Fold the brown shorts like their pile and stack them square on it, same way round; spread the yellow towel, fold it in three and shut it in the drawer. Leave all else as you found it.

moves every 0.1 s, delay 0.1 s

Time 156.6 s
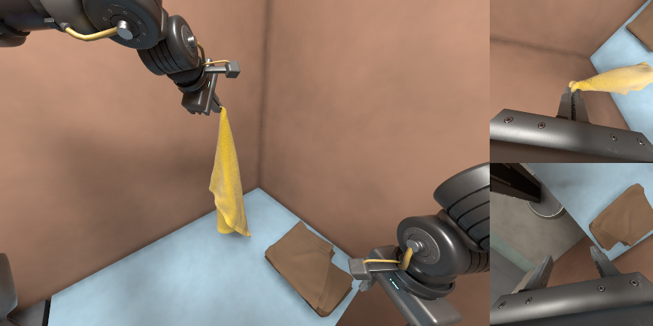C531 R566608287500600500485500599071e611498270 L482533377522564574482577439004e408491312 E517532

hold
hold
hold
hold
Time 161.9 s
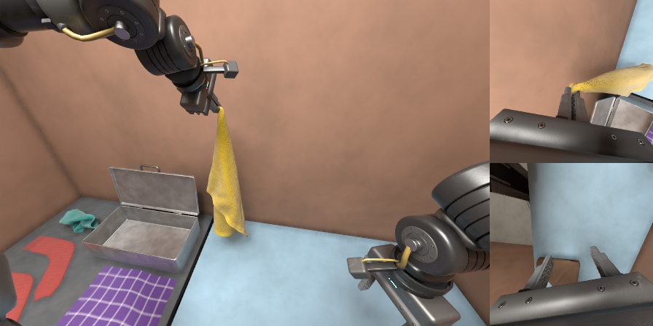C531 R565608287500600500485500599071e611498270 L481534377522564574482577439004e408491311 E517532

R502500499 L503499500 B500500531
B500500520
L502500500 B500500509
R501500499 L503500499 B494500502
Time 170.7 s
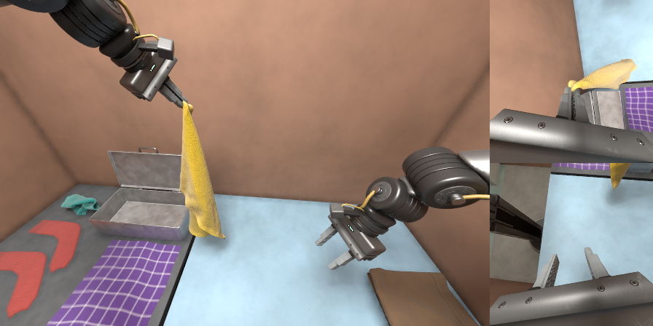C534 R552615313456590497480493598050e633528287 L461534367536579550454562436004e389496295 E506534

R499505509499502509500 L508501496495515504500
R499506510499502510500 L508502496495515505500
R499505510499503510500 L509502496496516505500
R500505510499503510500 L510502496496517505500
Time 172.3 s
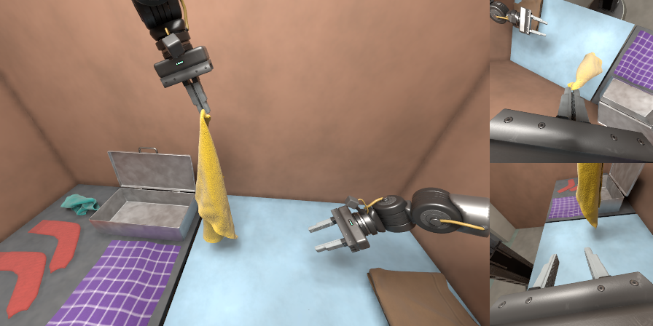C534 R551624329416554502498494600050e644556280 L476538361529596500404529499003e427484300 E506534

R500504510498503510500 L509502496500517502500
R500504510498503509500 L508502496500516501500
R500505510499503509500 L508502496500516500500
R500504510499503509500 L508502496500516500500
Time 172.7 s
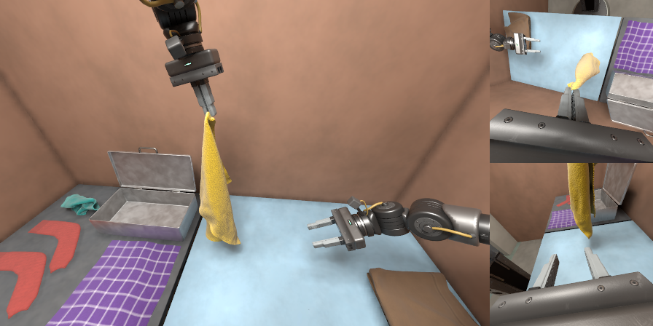C534 R551626333410543504503496600050e644563280 L480539359524597494406525522003e436483300 E506534

R501504510499503510500 L508502496500516500500
R501504510499503510500 L509502496500515500500
R501504510499503510500 L509502496500514500500
R500504509499502509500 L508502496500514500500
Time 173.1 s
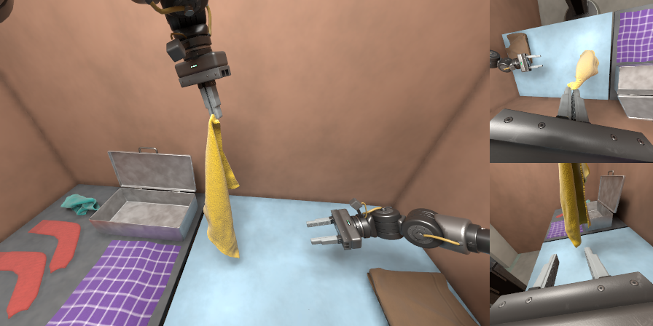C534 R552627337405530508507498600050e643571280 L484540358522597489413525542003e440483299 E506534

R500503506 L507501496500514500500
R499501502500501502500 L506501497500513500500
L507501496500513499500
L506502496500512499500
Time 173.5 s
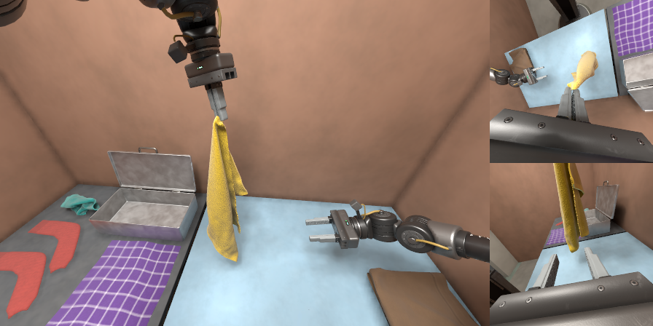C534 R552629340403522509509500600050e642576280 L487541356519597485423524559003e445483299 E506534

L506502496500512500500
L506502497500511500500
L506501498500510500500
L505501498500510500500
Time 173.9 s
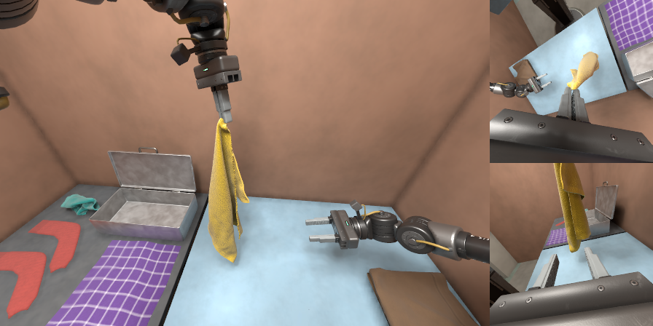C534 R552629340403522510510500600050e642576280 L490542355517597482434525571003e448484299 E506534

L505501497500509500500e516504502
L505500496500509500500e519507503
L506500496500508499500e514505501
L506501497500507500500e506501499
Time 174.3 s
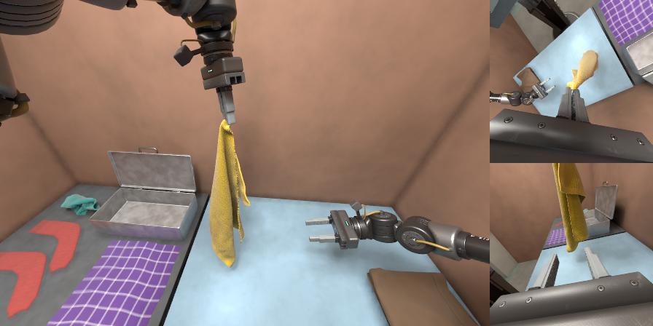C534 R552629340403522510510500600050e643576280 L492542354514597480444525579003e454485299 E506534

L504501498500505500500e501499499
Le500499499
hold
L499500500
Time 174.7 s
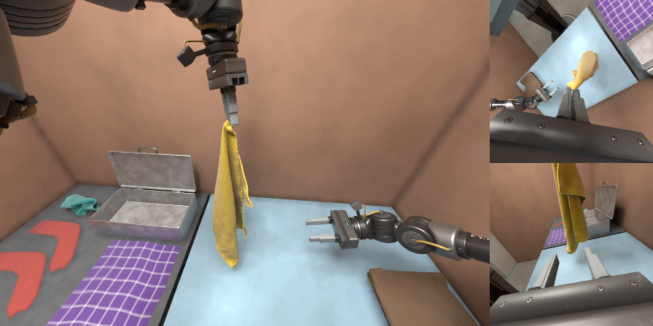C534 R552629340403522510510500600050e642576280 L493542353513597479450525583003e455485299 E506534

L499504500
R501500500 L499509501
L498512501
L498512501
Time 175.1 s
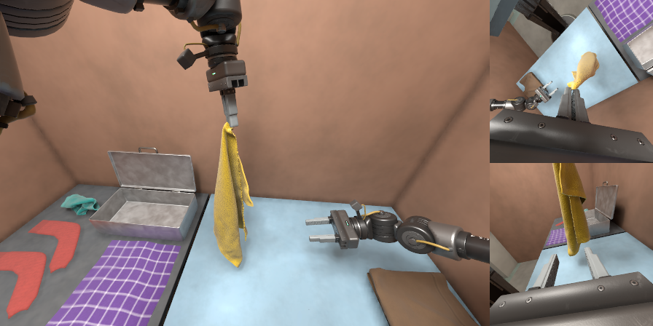C534 R552629340403522510510500600050e642576280 L493544353513597479450525583003e454485300 E506534

L499512500
L500511499
L500511499
L500512500
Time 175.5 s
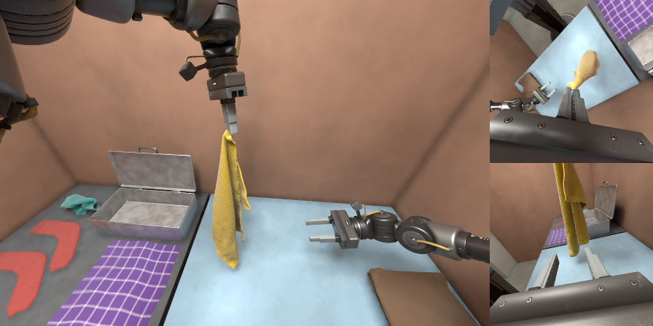C534 R552629340403522510510500600050e643576279 L493549353513597479450525583003e452487302 E506534

L500512500
L500512500
L499511500
L499512500
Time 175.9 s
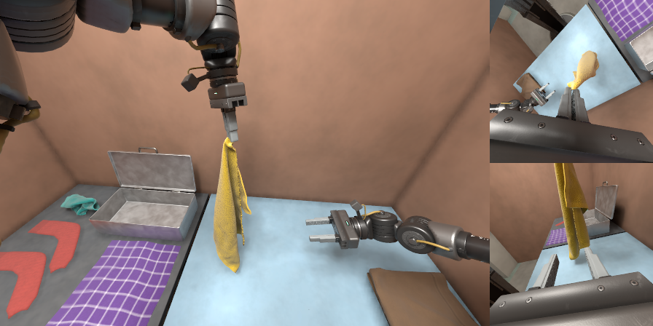C534 R552629340403522510510500600050e642576280 L493554353513597479450525583003e449488304 E506534

L500512499
L500511500
L500506500
hold
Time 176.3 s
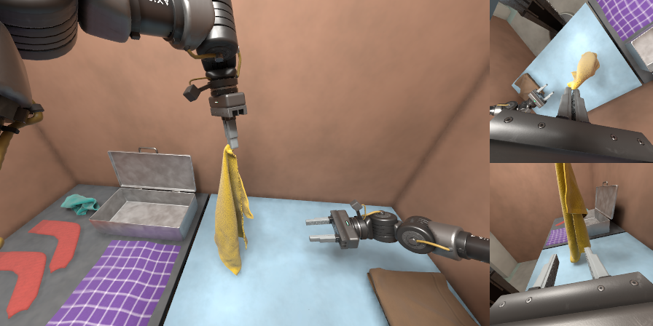C534 R552629340403522510510500600050e642576280 L493559354513597479450525583003e447490306 E506534

L500500499
hold
hold
hold
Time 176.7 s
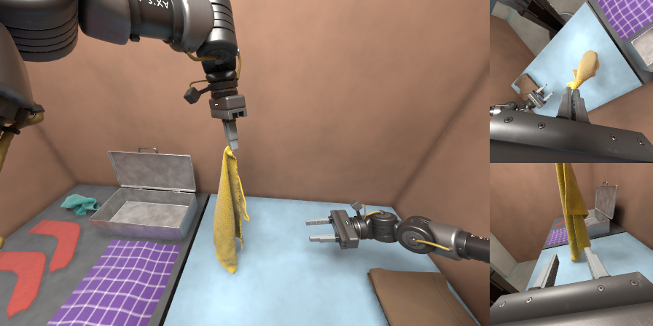C534 R552629340403522510510500600050e642576280 L493560353513597479450525583003e447490306 E506534

hold
hold
hold
hold
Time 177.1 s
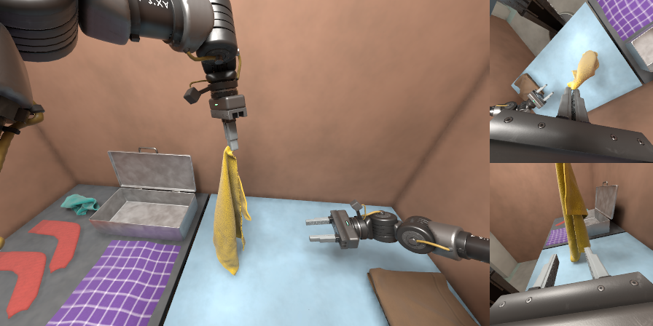C534 R552629340403522510510500600050e642576280 L493560353513597479450525583003e447490306 E506534

hold
hold
hold
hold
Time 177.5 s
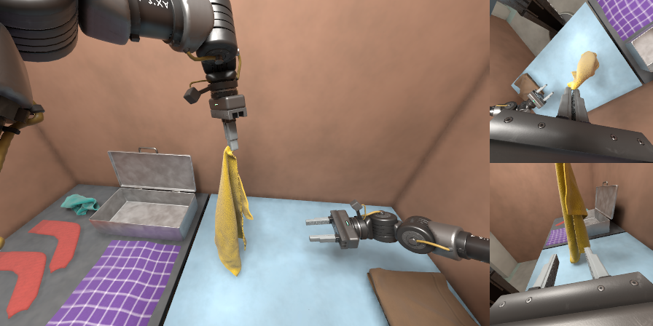C534 R552629340403522510510500600050e642576280 L493560353513597479450525583003e447490306 E506534

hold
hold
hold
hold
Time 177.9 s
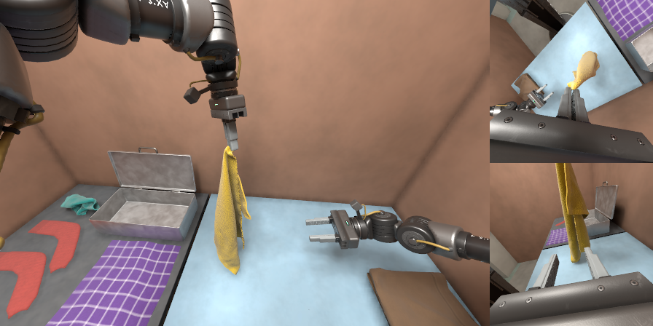C534 R552629340403522510510500600050e642576280 L493560353513597479450525583003e447490306 E506534

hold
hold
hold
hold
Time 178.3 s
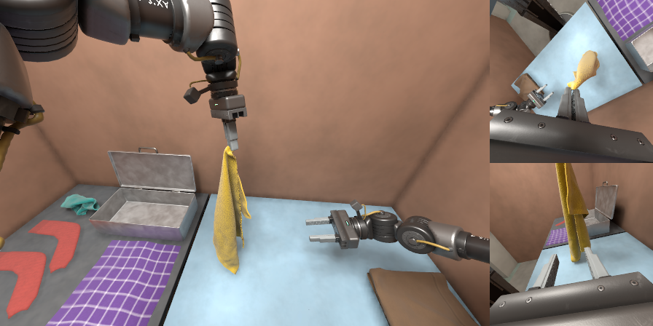C534 R552629340403522510510500600050e642576280 L493560353513597479450525583003e447490306 E506534

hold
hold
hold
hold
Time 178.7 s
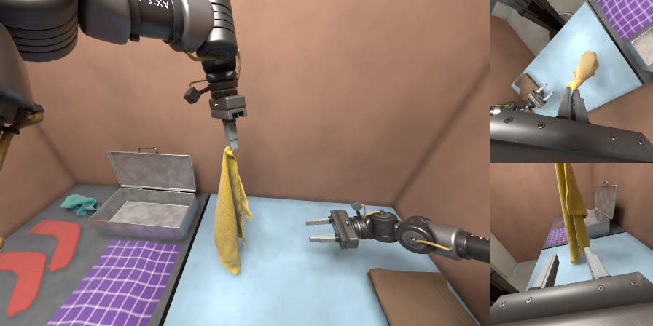C534 R552629340403522510510500600050e642576280 L493560353513597479450525583003e447490306 E506534

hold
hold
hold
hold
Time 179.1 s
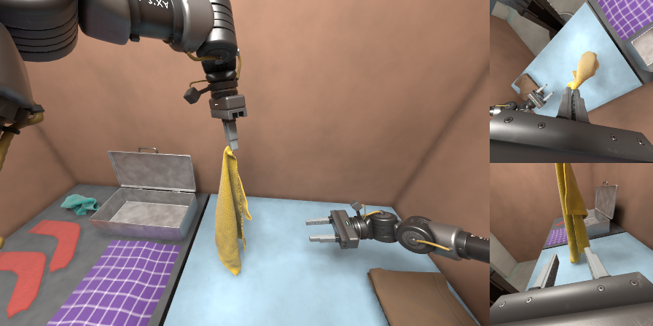C534 R552629340403522510510500600050e642576280 L493560353513597479450525583003e447490306 E506534

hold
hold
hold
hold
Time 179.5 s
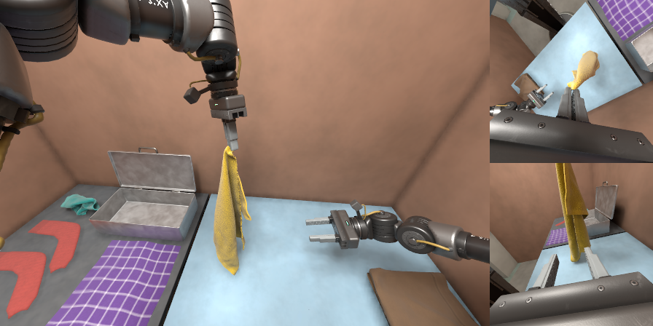C534 R552629340403522510510500600050e642576280 L493560353513597479450525583003e447490306 E506534

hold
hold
R489497499500506501500
R478495498501512501500
R472493497501515502500e503504494
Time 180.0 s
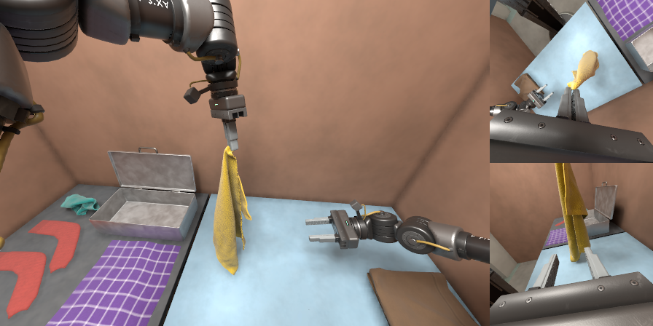C534 R551628340403522512512500599050e643576279 L493560353513597479450525583003e447490306 E506534

R474492497501514502497e501506496
R475493497501514502500
R476494498501514501495
R478494498501514501500
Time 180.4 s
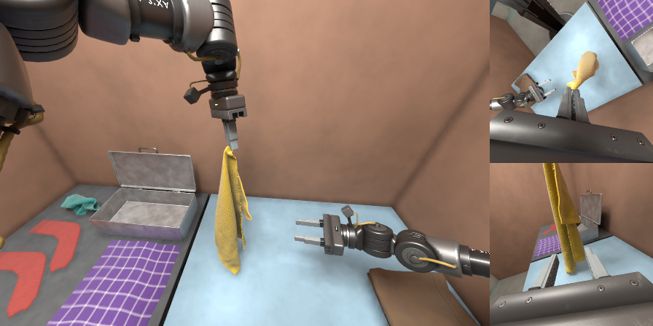C534 R540626339407519532532499595047e643579277 L493560353513597479450525583003e447490306 E506534

R479494498501513501500
R479495497501512501500
R480494498501512502496
R481494498501511502500
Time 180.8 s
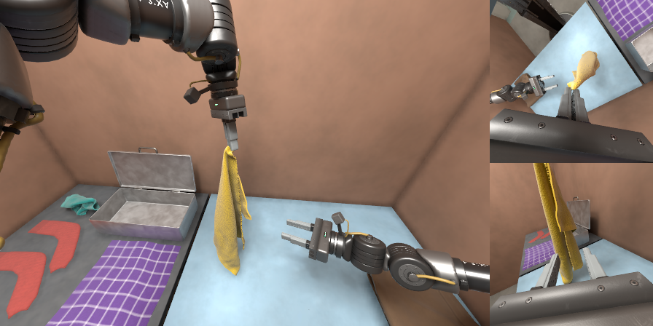C534 R531623338414518549549499587045e641585278 L493560353513597479450525583003e447490306 E506534

R482495498501511501500
R483496498500510501500
R484496498500510501497e484519508
R485496498501509501500e483520508
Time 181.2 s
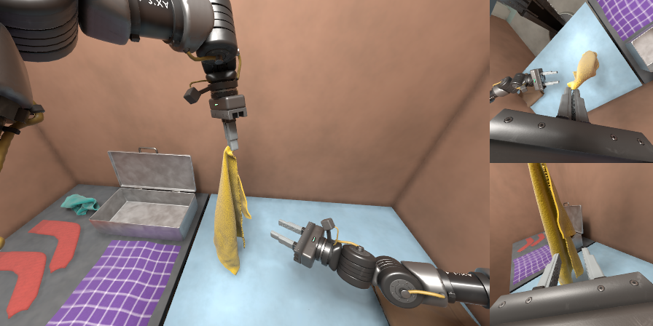C534 R524621338423516561562499579041e636592280 L493560353513597479450525583003e447490306 E506534

R485496498501509501500
R486496498501508501500
R487495498501508501496
R489496499501507501500
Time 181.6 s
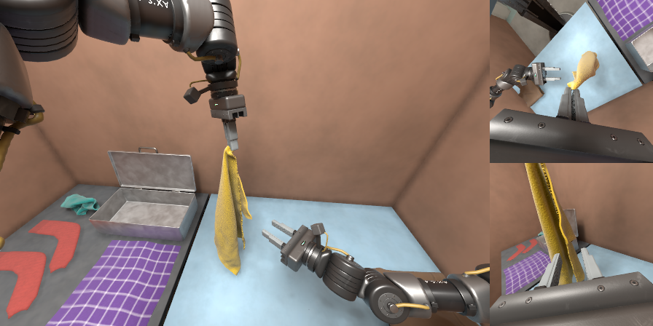C534 R517619337431514571572499569034e627604283 L493560353513597479450525583003e447490306 E506534

R490497498500506501500
R491497498501506501500
R492498498501506501496
R493498499500505500500
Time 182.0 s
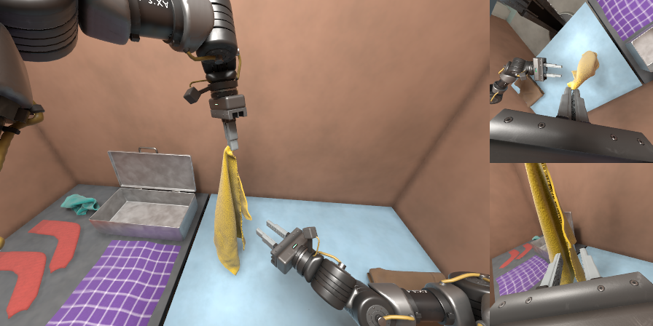C534 R514618336437513577577500563034e622610283 L493560353513597479450525583003e447490306 E506534

R494498499500504500500
R495499499
R497500499500502501500
hold
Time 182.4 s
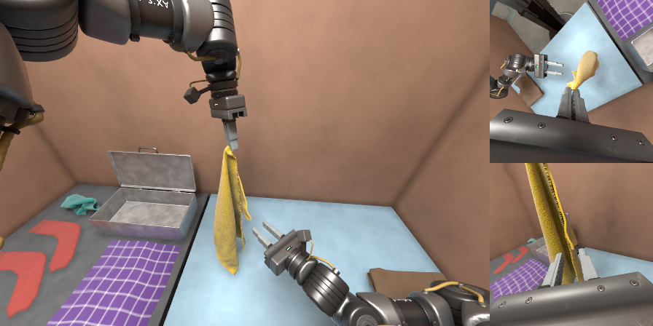C534 R511618336441512580581500559030e616617282 L493560353513597479450525583003e447490306 E506534

hold
hold
R496500506
R491500512
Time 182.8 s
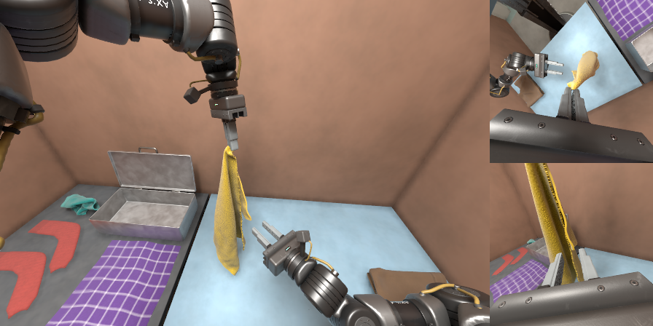C534 R511618336442512581581500558030e614618282 L493560353513597479450525583003e447490306 E506534

R489501517
R488501517500500499496e491491516
R489501516e491491516
R489502514500500500496e491493513
